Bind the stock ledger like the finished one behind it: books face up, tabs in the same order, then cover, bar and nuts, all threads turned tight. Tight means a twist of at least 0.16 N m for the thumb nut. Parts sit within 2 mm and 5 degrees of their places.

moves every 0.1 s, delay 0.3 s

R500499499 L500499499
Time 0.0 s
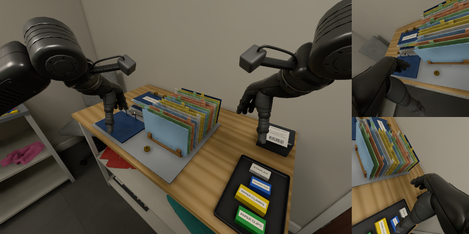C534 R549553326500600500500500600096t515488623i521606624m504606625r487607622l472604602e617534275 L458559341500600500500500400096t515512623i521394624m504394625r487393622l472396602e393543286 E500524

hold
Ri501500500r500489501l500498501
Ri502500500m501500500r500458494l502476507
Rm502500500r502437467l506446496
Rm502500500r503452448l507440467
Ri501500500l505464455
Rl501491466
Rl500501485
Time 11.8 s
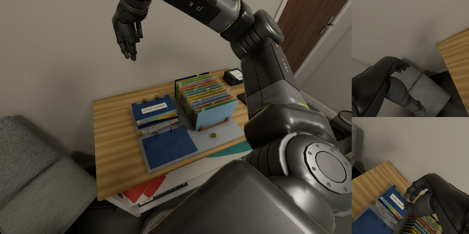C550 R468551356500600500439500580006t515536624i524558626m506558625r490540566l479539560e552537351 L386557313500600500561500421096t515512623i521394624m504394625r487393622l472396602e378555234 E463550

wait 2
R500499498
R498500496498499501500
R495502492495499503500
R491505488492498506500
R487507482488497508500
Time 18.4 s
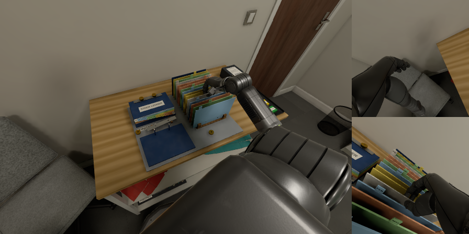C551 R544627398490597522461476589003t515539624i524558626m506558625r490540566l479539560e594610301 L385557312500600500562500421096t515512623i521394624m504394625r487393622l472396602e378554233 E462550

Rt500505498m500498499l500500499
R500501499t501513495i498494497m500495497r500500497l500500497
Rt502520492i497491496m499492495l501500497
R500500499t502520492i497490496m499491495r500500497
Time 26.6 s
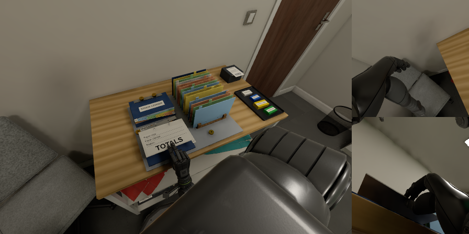C550 R496652331460482590511402485000t515542624i524554626m506555625r490543556l478541551e562632267 L385557312500600500562500421096t515512623i521394624m504394625r487393622l472396602e378554233 E462550

R501505500490500495500
R501505499489500495500
R501503499489500495500
R501501499490500496500e516494495
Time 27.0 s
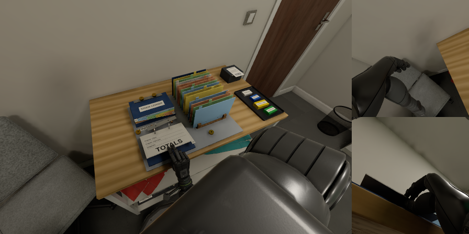C550 R496655332460491591508401494000t515542624i524554626m506555625r490543556l478541551e563632265 L385557312500600500562500421096t515512623i521394624m504394625r487393622l472396602e378554233 E462550

R501501499493500497500
hold
hold
hold
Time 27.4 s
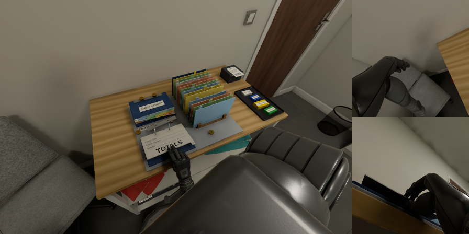C550 R496657331460507591502400509000t515542624i524554625m506555625r490543556l478541551e569630261 L385557312500600500562500421096t515512623i521394624m504394625r487393622l472396602e378554233 E462550

R502500497
R503500495
R504500492
R504499491
R503499492
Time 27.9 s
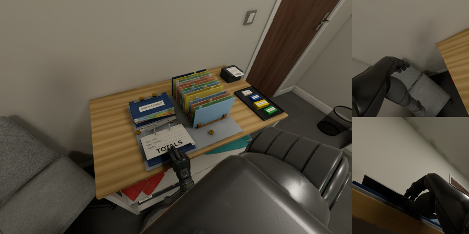C550 R496657331460509591501401510000t515542624i524554625m506555625r490543556l478541551e571629261 L385557312500600500562500421096t515512623i521394624m504394625r487393622l472396602e378554233 E462550

hold
hold
hold
R501499498t502515495i497491497m500493497
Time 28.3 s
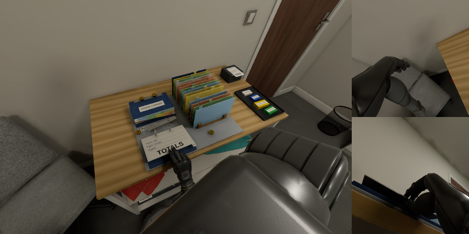C550 R497657329460509591501401510000t515542624i524554625m506555625r490543556l478541551e572628259 L385557312500600500562500421096t515512623i521394624m504394625r487393622l472396602e378554233 E462550

R501498498t501505498i499497499m500497499
Rt500499500i500501500m500501500
R501498498i501501500m500501500
R501498498t500499500i500502500m500502500
R502498496t500498500i500502500m500502500
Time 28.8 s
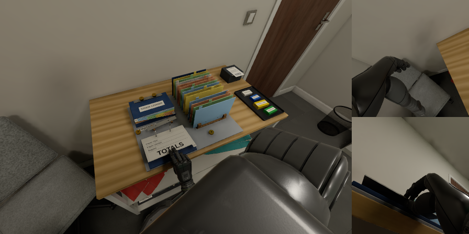C550 R497657328460509591501401510000t515540624i524554626m506555625r490543556l478541551e572628259 L385557312500600500562500421096t515512623i521394624m504394625r487393622l472396602e378554233 E462550

R503499493i500502500m500502500
R505499490t501498500m500501500
R505498488t501499499m500499500
R506496488
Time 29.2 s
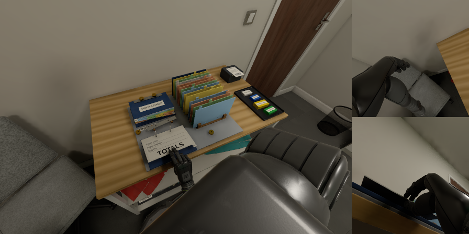C550 R498656327460509591501401510005t514538625i524557626m506558625r490543556l478541551e573628258 L385557312500600500562500421096t515512623i521394624m504394625r487393622l472396602e378554233 E462550

R505490490i500501500r500499502l500499501
R504483493m500501500r500499504l500499504
R498476505500499500500t500499501i499500500m500501500l500499503
R493472519r500499506l501499505
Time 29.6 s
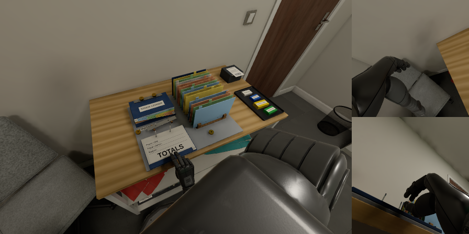C550 R500655323460509591501401510006t515537624i525558626m506557625r490542556l478541551e574627256 L385557312500600500562500421096t515512623i521394624m504394625r487393622l472396602e378554233 E462550

R489466531499499499500l501500503
R488463537499499499500r500499505l500500503e508500515
R489460541499498499500r500500502l500500502e507500519
R492459544498498499500r500500502e506501521
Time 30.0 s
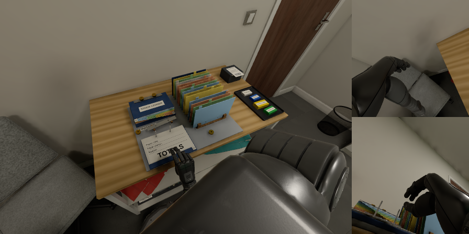C550 R499646326459509591501401510007t515536624i524558626m506558625r490541562l478540556e578625255 L385557312500600500562500421096t515512623i521394624m504394625r487393622l472396602e378554234 E462550

R495460545498497499500e505500520
R497461546497497499500l501500501e504500521
R501462548497497498500
R505465549496497498500l500499501
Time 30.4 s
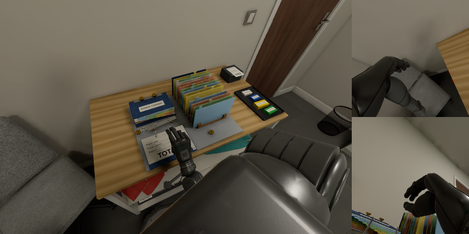C550 R495630342457512590499401513007t515536625i524558626m506558625r490540566l478540558e581624261 L385557312500600500562500421096t515512623i521394624m504394625r487393622l472396602e378554233 E462550

R510468550496496497500
R515470550495495497500
R521472551494495496500
R525476551493495495500
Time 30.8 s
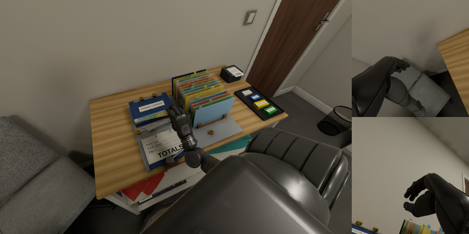C550 R496615363453518586495402518007t515536625i524558626m506558626r490540566l478539560e583624273 L385557312500600500562500421096t515512623i521394624m504394625r487393622l472396602e378554233 E462550

R531481549492495493500e520483529
R536486547490495492500e525476529
R542490543488494491500e529471525
R545494537487495490500
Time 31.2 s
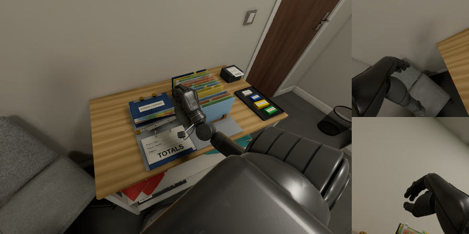C550 R503607380448527581488404525007t515536625i524558626m506558626r490540566l478539560e587621281 L385557312500600500562500421096t515512623i521394624m504394625r487393622l472396602e378554233 E462550

R545499529486496488500e511489507
R542503520485498487500e503498501
R539507512484500487500e503498499
R536509506483502487500e508490501
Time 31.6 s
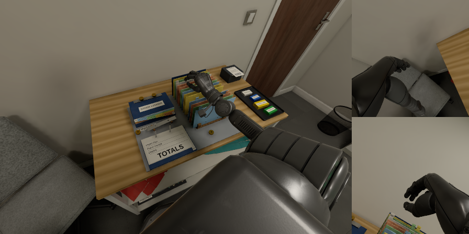C551 R521604397448549569471413540007t515536625i524558626m506558626r490540566l478539560e598609292 L385557312500600500562500421096t515512623i521394624m504394625r487393622l472396602e378554233 E462550

R531510500483503487500e508490501
R526509495484504488500
R521509492484505488500
R518508489484506488500
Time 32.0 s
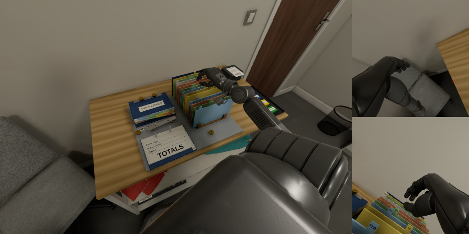C550 R534608400457569558459428556007t515536625i524558626m506558626r490540566l478539560e600608292 L385557312500600500562500421096t515512623i521394624m504394625r487393622l472396602e378554233 E462550

R515507487484508489500
R512507486484508490500
R509507486485508492500
R507506486486508493500
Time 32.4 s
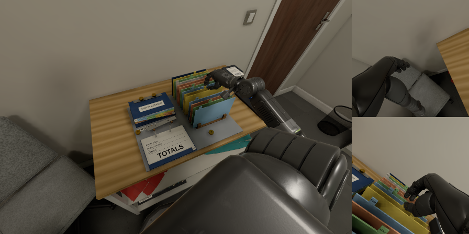C550 R543613397473586543454449573007t515536625i524558626m506558626r490540566l478539560e603604292 L385557312500600500562500421096t515512623i521394624m504394625r487393622l472396602e378554233 E462550

R505505488489507494500
R503502490492505495500
R501501494495503497500
hold
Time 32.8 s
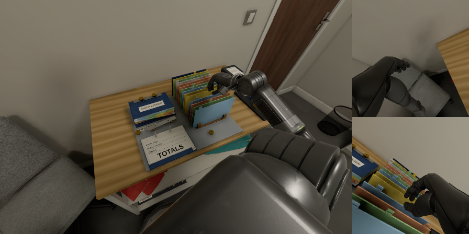C550 R548616390488596526460471587007t515536625i524558626m506558626r490540566l478539560e604601295 L385557312500600500562500421096t515512623i521394624m504394625r487393622l472396602e378554233 E462550

hold
hold
hold
hold
